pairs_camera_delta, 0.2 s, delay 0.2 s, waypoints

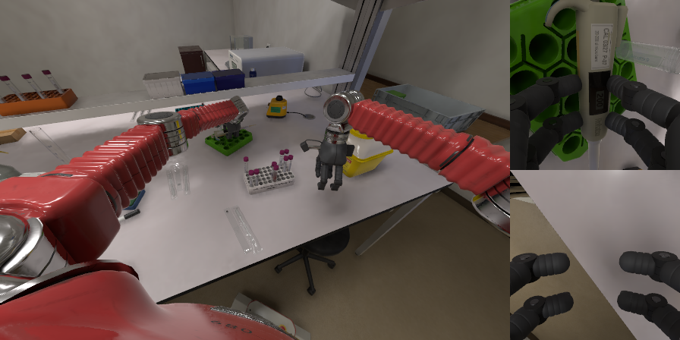R 224 41 549, 3 83 55, 20 -55 81, 36, tips 18 -26 131, 18 26 130, -18 26 131, -18 -26 130. L -135 -208 898, -28 15 95, -33 -94 5, 18, tips 19 16 145, 18 -18 146, -18 -17 146, -18 17 146. Camera 1469, 0 -72 -69

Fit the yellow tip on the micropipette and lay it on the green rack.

R: position x=-1 y=+0 z=+0 rotation rx=+0.0 ry=-0.4 rz=+0.2 grip=+1 thumb thumb_x=+0 thumb_y=+0 thumb_z=+1 index index_x=+0 index_y=+0 index_z=+0 middle middle_x=+0 middle_y=+0 middle_z=+0 ring ring_x=+0 ring_y=+0 ring_z=+0 | L: position x=+0 y=+26 z=+25 grip=-14 thumb thumb_x=+0 thumb_y=-33 thumb_z=-19 index index_x=-1 index_y=+46 index_z=-31 middle middle_x=-1 middle_y=+45 middle_z=-31 ring ring_x=-1 ring_y=-44 ring_z=-31
